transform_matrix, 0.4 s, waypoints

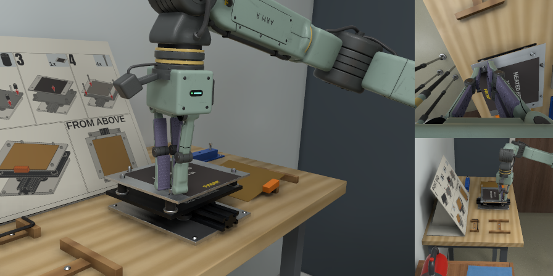R 364 541 86, 0 0 -100, 93 37 0, 13. Base. Camera -159 628 259, 95 -24 -21, -23 -97 5
matrix: -0.366 0.931 0.001 0.364 0.931 0.366 0.005 0.541 0.004 0.002 -1.000 0.086; gripper: 0.013
base: 0.000 0.000 0.000

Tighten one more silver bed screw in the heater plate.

matrix: -0.977 0.214 0.005 0.368 0.214 0.977 0.006 0.545 -0.004 0.007 -1.000 0.086
